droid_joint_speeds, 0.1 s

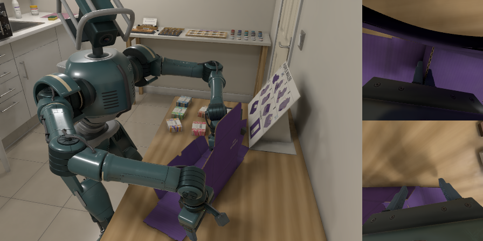R joints 91 36 -100 61 -68 75 -158, 591 -224 55, 1 30 -95, 1 -95 -30, 80. L joints 85 32 -96 95 -106 76 -114, 517 112 19, 23 -1 -97, -1 -100 1, 2. Torso joints 311. Base. Camera 822 -729 706, -44 74 -50, 85 52 1

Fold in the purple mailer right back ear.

[-0.08, 0.73, 0.01, 1.31, -0.33, -1.00, 0.60, 0.27, 0.00, 0.00, 0.00, 0.00, 0.00, 0.00, 0.00, 1.00, 0.000, 0.000, 0.000, 0.00]
